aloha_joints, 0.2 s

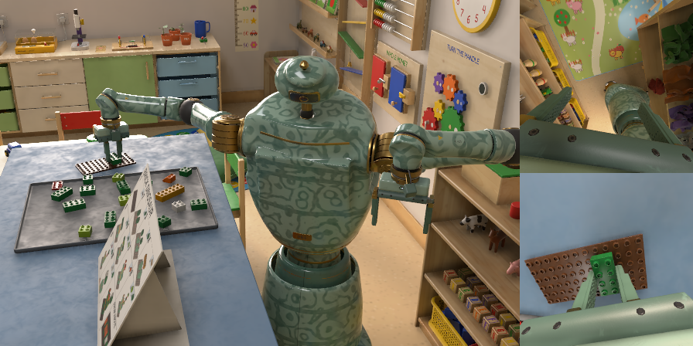R joints 117 140 -86 71 -138 117 20, -7 -746 23, 2 -2 -100, -78 62 -3, 31. L joints 162 70 -118 131 158 -119 98, 393 301 163, 0 0 -100, 0 -100 0, 110. Torso joints 153. Base. Camera 1686 395 893, -85 -30 -43, -33 95 0
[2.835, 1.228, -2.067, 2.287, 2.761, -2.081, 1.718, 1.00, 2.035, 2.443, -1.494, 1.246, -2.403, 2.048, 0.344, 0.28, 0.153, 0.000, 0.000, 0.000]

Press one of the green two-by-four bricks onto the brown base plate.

[2.836, 1.215, -2.064, 2.287, 2.764, -2.075, 1.723, 1.00, 2.069, 2.434, -1.540, 1.225, -2.409, 2.018, 0.352, 0.00, 0.153, 0.000, 0.000, 0.000]
